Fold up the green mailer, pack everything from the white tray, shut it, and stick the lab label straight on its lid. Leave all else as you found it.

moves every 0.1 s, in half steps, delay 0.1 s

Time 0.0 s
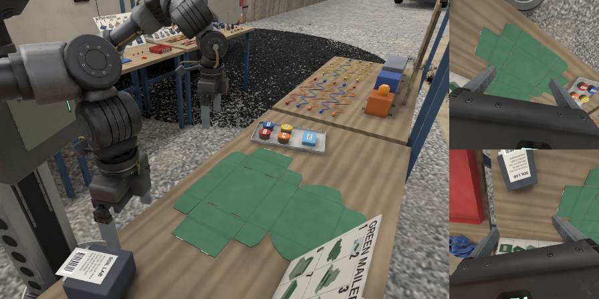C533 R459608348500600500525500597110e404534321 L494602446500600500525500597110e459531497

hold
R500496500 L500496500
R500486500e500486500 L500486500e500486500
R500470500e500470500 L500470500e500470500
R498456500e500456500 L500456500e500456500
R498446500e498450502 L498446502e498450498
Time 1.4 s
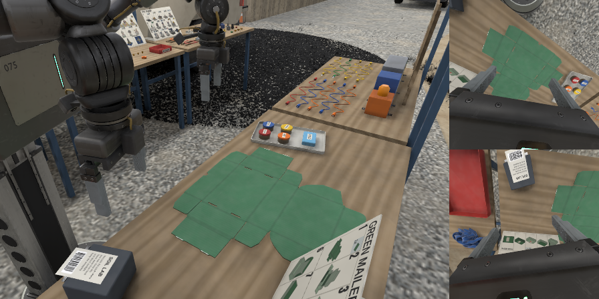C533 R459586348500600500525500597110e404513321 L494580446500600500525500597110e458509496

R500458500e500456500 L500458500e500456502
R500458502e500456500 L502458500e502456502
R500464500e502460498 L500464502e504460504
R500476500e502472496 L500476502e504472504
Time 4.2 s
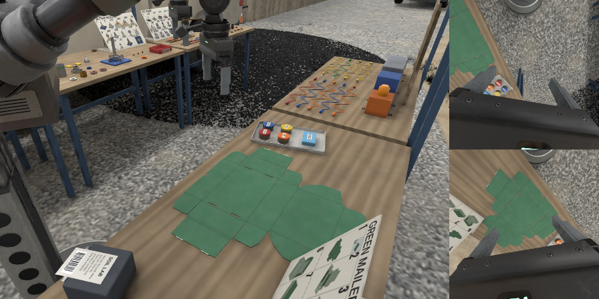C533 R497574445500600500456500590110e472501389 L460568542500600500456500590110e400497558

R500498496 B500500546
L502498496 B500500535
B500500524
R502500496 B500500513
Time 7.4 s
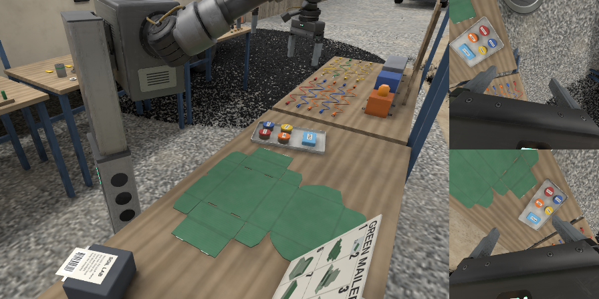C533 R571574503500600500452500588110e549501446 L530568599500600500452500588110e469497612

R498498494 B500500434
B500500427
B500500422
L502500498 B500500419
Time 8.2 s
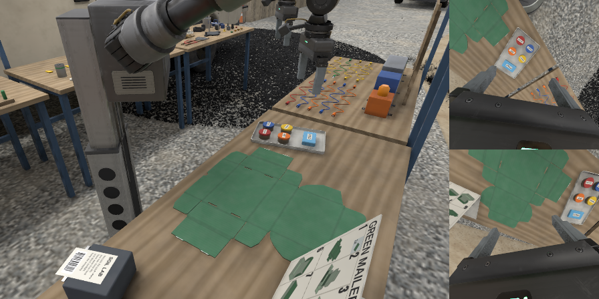C533 R559574440500600500493500600110e516501397 L561568545500600500492500600110e511497581

B500500413
B500500415
B500500419
B500500423
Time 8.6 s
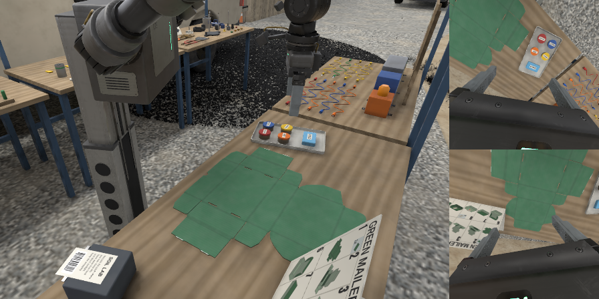C533 R540574408500600500517500599110e488501377 L568568509500600500517500599110e529497557

B500500429
B500500434
B500500441
B500500449
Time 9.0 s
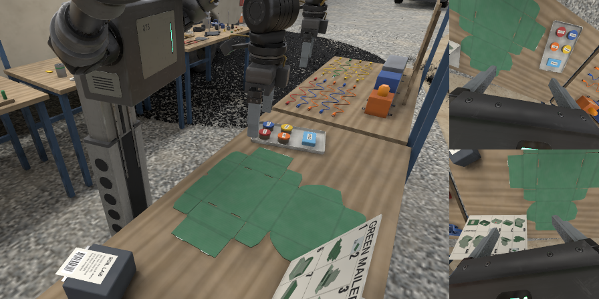C533 R519574385500600500537500593110e461501366 L566568478500600500537500593110e538497533

L500500504 B500500457
R502498504 B500500465
B500500474
L502500504 B500500483
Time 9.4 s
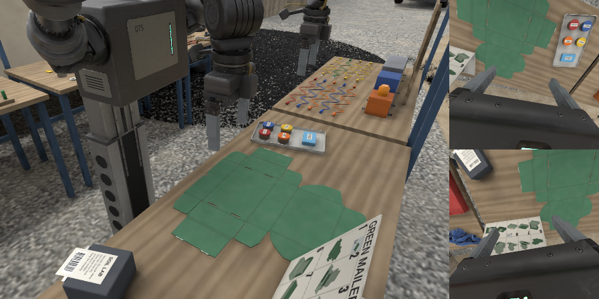C533 R503574374500600500549500587110e444501362 L562568460500600500549500587110e541497518

R502500502 L502500504 B500500493
hold
hold
hold
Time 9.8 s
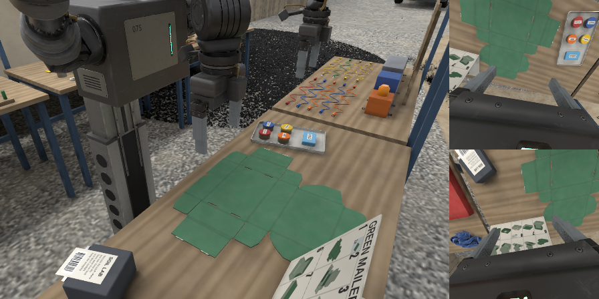C533 R500574372500600500551500586110e439501361 L561568456500600500551500586110e542497514

R500500500
hold
hold
hold
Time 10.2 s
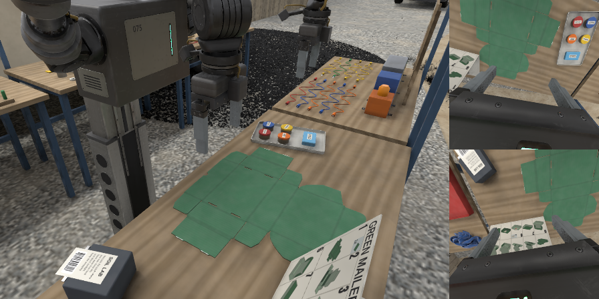C533 R500574372500600500551500586110e440501362 L561568456500600500551500586110e542497514

R492516510500488500494e494498498 L493518514500512500494e507498518
R483534521500476500486e490496498 L485536527500526500486e511496534
R473548529500464502500e486492499 L477550539502536500500e512492546
R471550531500462502492e490496498 L476554545502540502487e514496544
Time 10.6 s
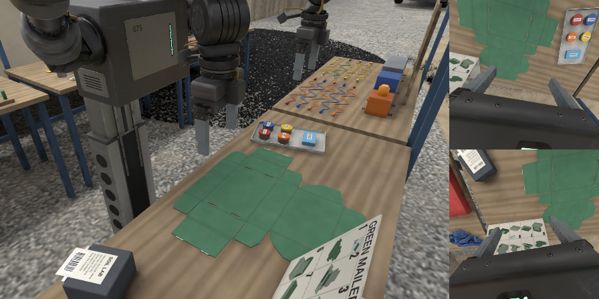C533 R499577373500600500545500589096e439501361 L560572458500600500558500582102e543497518

R469554533500460502500e494506492 L474558547502542502500e518506543
R471556533500460502492 L476562545502542502492
R473558531500458502500 L476562543500542502500
R473556529500458502492 L476560543502542502492
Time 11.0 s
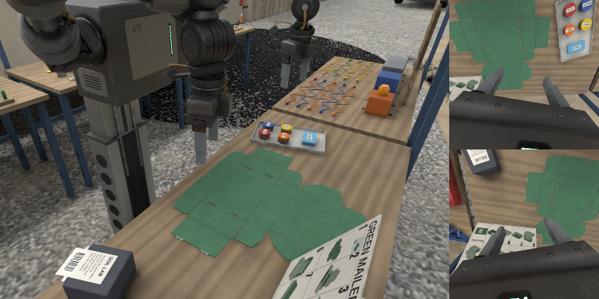C533 R493587380498600499520501598080e438501360 L555582467500600502578499563081e546498525

R471556531502460502500 L476558545502542500500
R469554533502460502492 L474560545502542500492
R469556531500460502500 L474560545500540502500
R471554531500460500493e516522497 L476560545502540502492e515524521
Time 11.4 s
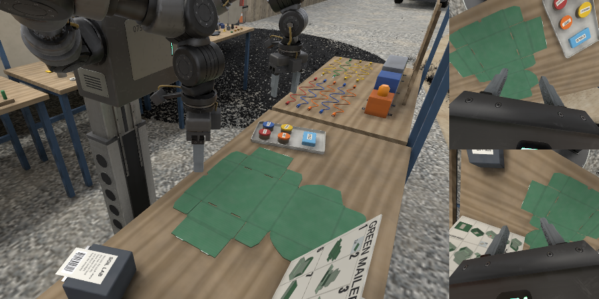C533 R487600386497600499489500599064e440508358 L550596476500600503594499535065e552504533

R473556533500460502500 L476560545502542502500e515522517
R471554531500460502492 L476560545502542500492
R471556531500460502500 L474560543502542500500
R471556531500460502492 L476560545502542500493
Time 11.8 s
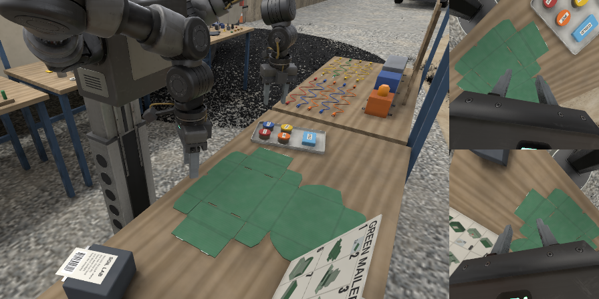C533 R482609392497600498466501594049e444511358 L546606484500600504599499511049e554508535

R471556531500460502500 L476558543502542502500
R471556531500460502492 L476560545500542502492
R471556533500460502500 L476560545500542502500
R471554533500460502492 L474560545502542500492
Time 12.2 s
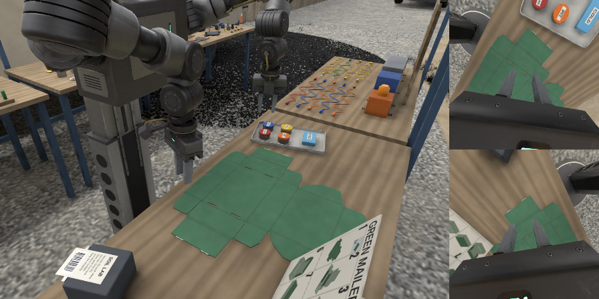C533 R477621398496600497442500581033e449519358 L541618492501600505599500483034e557515538

R471554531500460502500 L476560545502542500500
R471556531502460500492e536544513 L476560543502542500492e517562513
R471558531502460500500e539548515 L476560545502542502500e515568519
R471558531500460502493e539554519 L476560543502542500492e517574517
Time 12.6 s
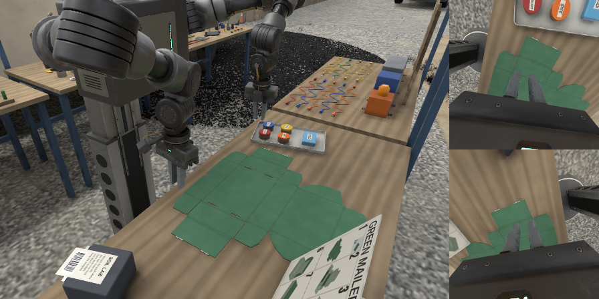C533 R471631404496600496422499563017e457528360 L536630501502600505590501456018e561525540

R473558531498458502500 L476564545502542500500
R473562533500460502490 L474568543502542500491
R475572535500460502500 L473576541502542502500e509592518
R477582533498462502500e529610523 L473584533502540500500e505604514
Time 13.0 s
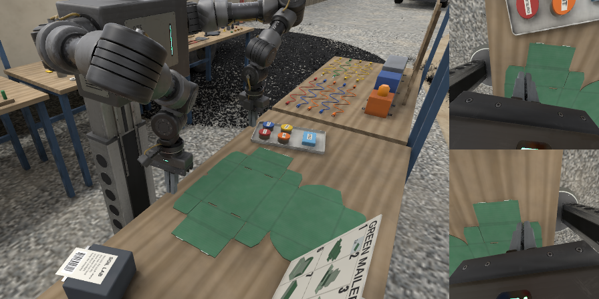C533 R466643410496600495408498539000e465539364 L532642509503600506574502432000e563539543

R487594528498468504500 L479596521504532500500e496606496
R497598526498476504500 L482602507504524498500e491596476
R503588518496486502500 L486592495504516498500e489582470
R504568512496492500500 L490572490504510498500e489572482
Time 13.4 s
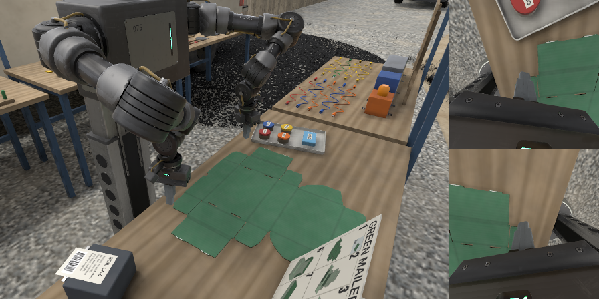C533 R463660416494600493402496518000e469560369 L527660514504600508557504418000e563558543

R504538506 L496540494
hold
R500500502500500500500
hold
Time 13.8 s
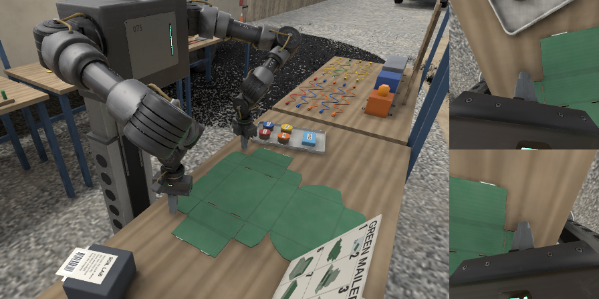C533 R464670417494599491401496515000e471568372 L526670513506599509553505415000e561568540

hold
R500506500 L500506498
R502514500 L498512498
R502518500e488524494 L498518496
